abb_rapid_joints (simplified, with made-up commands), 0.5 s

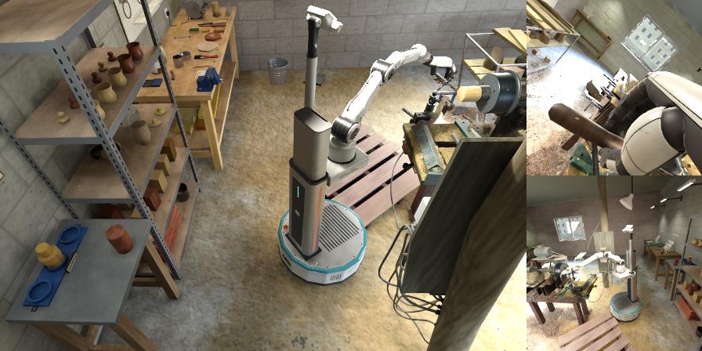R joints -13 48 56 -74 51 59, 940 54 272, 30 -26 -92, 82 -41 39, 26, tips 22 38 176, 30 86 178, 6 86 177, -18 82 172, -39 84 155. Torso joints 574. Base. Camera -969 -939 1387, 34 60 -72, 84 -53 -5
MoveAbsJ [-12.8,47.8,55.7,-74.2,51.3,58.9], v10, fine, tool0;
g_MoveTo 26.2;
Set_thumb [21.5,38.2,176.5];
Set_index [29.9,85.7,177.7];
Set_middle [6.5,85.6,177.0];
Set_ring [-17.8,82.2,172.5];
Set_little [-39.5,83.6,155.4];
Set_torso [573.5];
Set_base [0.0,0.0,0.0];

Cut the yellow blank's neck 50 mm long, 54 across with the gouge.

MoveAbsJ [-12.6,47.5,56.3,-74.6,51.3,59.4], v10, fine, tool0;
g_MoveTo 11.3;
Set_thumb [19.6,65.1,168.5];
Set_index [29.0,71.6,172.7];
Set_middle [6.2,75.7,172.3];
Set_ring [-16.9,78.0,170.9];
Set_base [-0.1,-0.1,0.0];
